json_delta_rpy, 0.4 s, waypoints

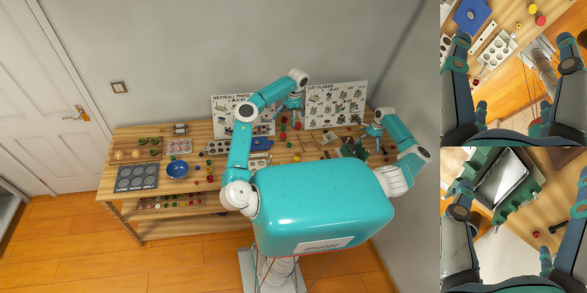R 462 -577 150, -3 -2 -100, -1 -100 2, 126, tips 0 -71 124, 92 0 112, 0 70 124, -92 0 112. L 468 -56 418, 0 0 -100, 0 -100 0, 126, tips 0 73 123, 73 0 123, 0 -73 123, -73 0 123. Base. Camera -356 347 1211, 65 -5 -76, -11 -99 -4

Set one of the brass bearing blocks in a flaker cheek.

{"right": {"position": {"x": 1.0, "y": 5.6, "z": 4.6}, "rotation": {"roll": -0.1, "pitch": -0.2, "yaw": 1.5}, "grip": 0.87, "thumb": {"thumb_x": 0.0, "thumb_y": 10.7, "thumb_z": -0.5}, "index": {"index_x": 3.8, "index_y": 0.0, "index_z": -3.4}, "middle": {"middle_x": 0.0, "middle_y": -9.8, "middle_z": -0.4}, "ring": {"ring_x": -4.1, "ring_y": 0.0, "ring_z": -2.8}}, "left": {"position": {"x": -0.1, "y": 0.0, "z": 0.0}}, "base": {"forward": 0.1, "left": 0.0, "turn_left": 0.0}}
